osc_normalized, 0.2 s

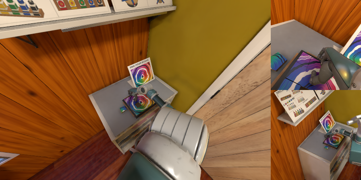R 416 -432 889, 8 21 -97, 96 -27 3, 30, tips 16 17 108, 16 77 109, 6 45 64, -10 42 57, -22 41 52. Base. Head -53 49. Camera 98 -68 1557, 40 -52 -76, -80 -60 0

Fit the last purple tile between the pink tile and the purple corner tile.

[0.000, 0.000, 0.000, 0.000, 0.000, 0.000, 0.26, -0.006, -0.016, 0.005, 0.000, 0.000, 0.000, 0.000, -0.008, 0.029, 0.000, 0.010, 0.016, 0.000, 0.000, 0.000, 0.000, 0.000, 0.000, 0.000, 0.000]
